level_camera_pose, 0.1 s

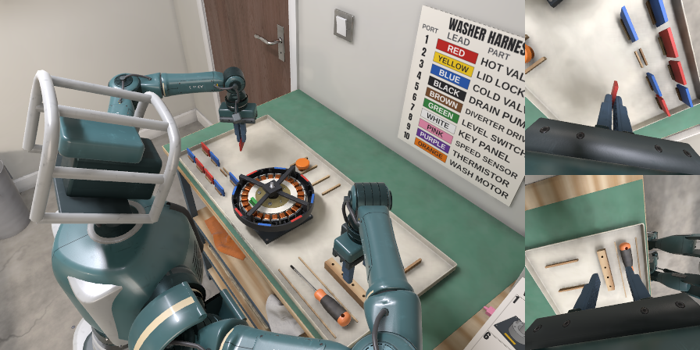R 146 721 487, -1 100 1, -83 0 -56, 46. L -126 785 1051, 0 100 0, -98 0 18, 5. Base. Camera 878, -5 67 74, 100 7 0
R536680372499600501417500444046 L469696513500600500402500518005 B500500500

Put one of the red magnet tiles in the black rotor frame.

L470682511499600499401499516000
